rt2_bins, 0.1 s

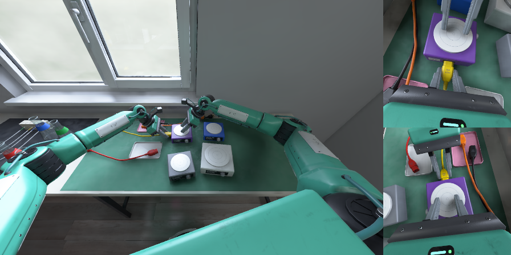R 650 -123 67, 12 59 -80, 98 -20 0, 36. L 670 -25 24, -12 -58 -81, -98 20 0, 27. Base. Camera 131 -26 582, 69 -20 -70, -28 -96 0

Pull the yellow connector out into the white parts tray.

0 128 129 128 128 128 128 170 128 132 130 128 128 127 255 128 128 128
